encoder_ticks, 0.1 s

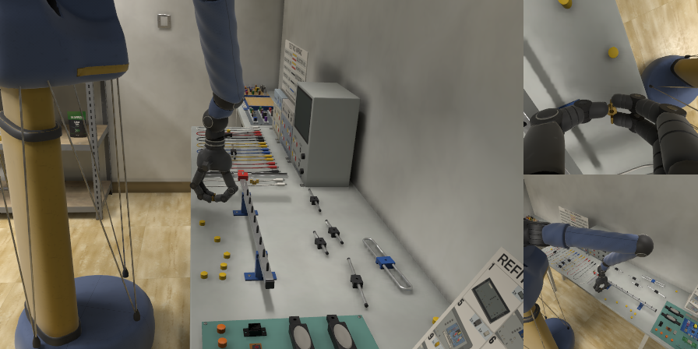R joints 62 98 -120 128 -37 -28 -15, 222 -572 46, 0 0 -100, -49 87 0, 4, tips 0 -15 158, 15 10 159, -15 13 160. Torso joints 903. Base. Camera -605 -1659 676, 64 68 -37, 74 -67 6
2757,3167,678,3506,1626,1726,1878,4,0,-15,158,15,10,159,-15,13,160,903,0,0,2048

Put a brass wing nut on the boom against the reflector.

2764,3182,728,3531,1560,1737,1765,0,0,-7,154,15,4,157,-15,5,156,903,0,0,2048
